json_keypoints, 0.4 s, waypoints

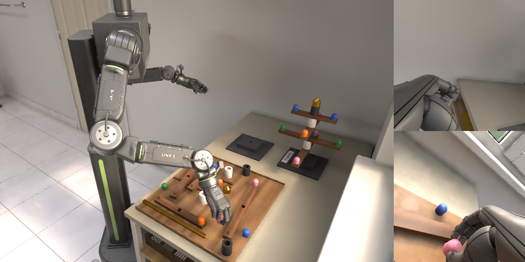R 373 -512 58, 0 0 -100, 51 -86 -1, 16, tips 12 23 104, 20 52 105, 5 53 105, -8 34 49, -18 33 45. L 370 259 201, 61 -61 -51, -63 -76 15, 81, tips 13 10 103, 18 -89 104, 3 -90 105, -11 -90 102, -24 -88 86. Base. Camera 257 -1151 742, 5 87 -49, 100 -6 -1
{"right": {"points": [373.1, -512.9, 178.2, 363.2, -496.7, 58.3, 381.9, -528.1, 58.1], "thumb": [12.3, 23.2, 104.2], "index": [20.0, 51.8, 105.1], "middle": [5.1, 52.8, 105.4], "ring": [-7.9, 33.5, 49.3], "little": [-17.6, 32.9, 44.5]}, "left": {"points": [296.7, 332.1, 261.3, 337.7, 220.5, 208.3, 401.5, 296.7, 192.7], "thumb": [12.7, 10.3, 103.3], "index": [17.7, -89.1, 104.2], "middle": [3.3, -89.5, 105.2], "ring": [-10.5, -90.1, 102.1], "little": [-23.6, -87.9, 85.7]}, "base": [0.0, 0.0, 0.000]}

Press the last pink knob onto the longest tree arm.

{"right": {"points": [395.8, -551.4, 193.9, 389.7, -541.7, 73.9, 401.0, -560.6, 73.9], "thumb": [13.2, 36.2, 101.2], "index": [19.5, 47.2, 103.7], "middle": [5.2, 45.8, 102.4], "ring": [-8.9, 34.7, 47.5], "little": [-17.6, 34.0, 43.2]}, "left": {"points": [296.9, 331.7, 261.3, 337.8, 220.2, 208.3, 401.6, 296.4, 192.7]}, "base": [0.1, 0.0, 0.000]}
